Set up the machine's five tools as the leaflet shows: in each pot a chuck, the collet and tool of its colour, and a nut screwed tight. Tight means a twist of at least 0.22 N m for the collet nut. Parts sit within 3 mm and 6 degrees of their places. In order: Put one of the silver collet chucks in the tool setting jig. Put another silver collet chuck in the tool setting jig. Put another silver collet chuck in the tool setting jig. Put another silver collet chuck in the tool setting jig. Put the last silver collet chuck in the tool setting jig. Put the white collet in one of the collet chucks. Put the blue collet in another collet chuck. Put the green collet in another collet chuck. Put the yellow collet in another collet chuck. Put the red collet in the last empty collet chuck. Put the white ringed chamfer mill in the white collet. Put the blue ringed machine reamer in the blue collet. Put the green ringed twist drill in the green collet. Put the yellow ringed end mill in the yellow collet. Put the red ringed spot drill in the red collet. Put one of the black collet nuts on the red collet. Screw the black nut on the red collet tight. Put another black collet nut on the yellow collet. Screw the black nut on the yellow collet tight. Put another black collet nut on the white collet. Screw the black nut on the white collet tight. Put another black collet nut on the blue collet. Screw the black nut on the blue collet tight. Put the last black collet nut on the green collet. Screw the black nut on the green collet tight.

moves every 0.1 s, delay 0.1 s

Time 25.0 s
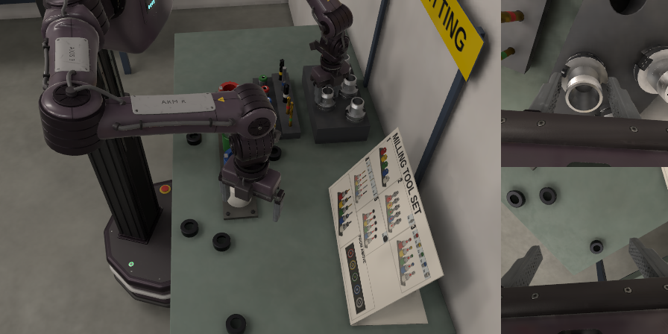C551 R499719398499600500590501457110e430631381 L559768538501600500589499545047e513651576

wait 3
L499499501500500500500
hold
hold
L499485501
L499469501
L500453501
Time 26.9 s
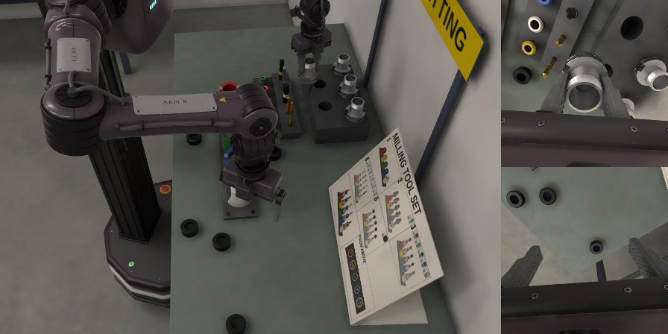C551 R499719399499600500590501457110e430631381 L537740544501600500589499545040e505634603

L447485512e483496524
L447493512e482499522
L447501512e483503519
L446507513500499501500e484506517
L446508513e484507515
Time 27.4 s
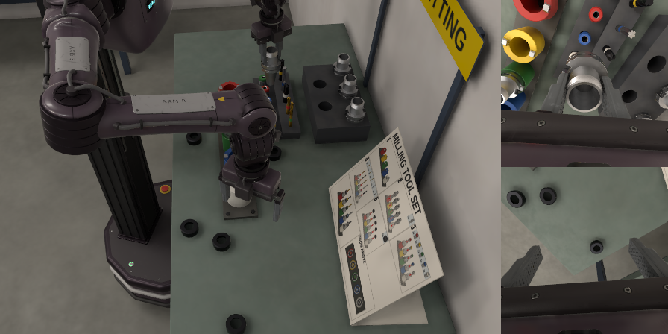C551 R499719398499600500590501457110e430631381 L508738551501600500589499545040e494635616

L446508512e482512517
L448507512e480513517
L458505510
L470502506
L485500503
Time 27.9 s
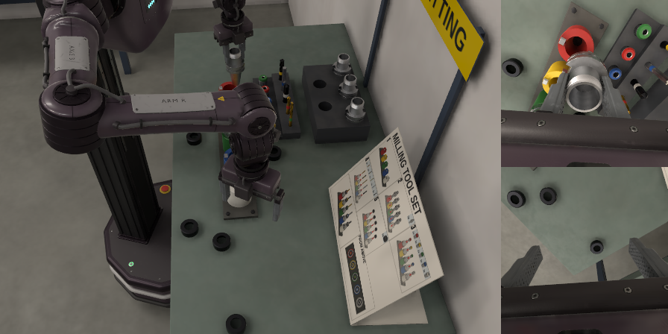C551 R499719399499600500590501457110e430631381 L484743557500600500589500546040e486640623

L495497501
hold
hold
L498500499500499500500
L498504498500498500500
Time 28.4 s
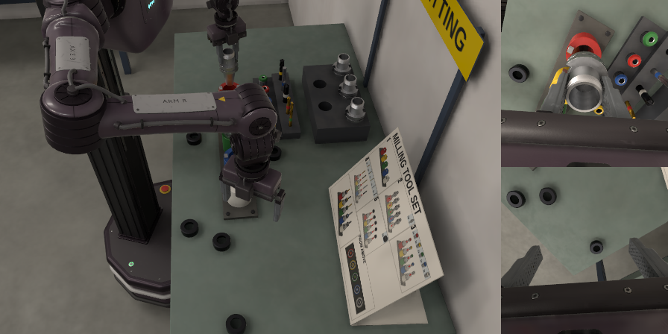C551 R499719398499600500590501457110e430631381 L480744557500600500589500546040e485641624

L498506498
L499507499
L499513501
L499519500
L498522500e502514496
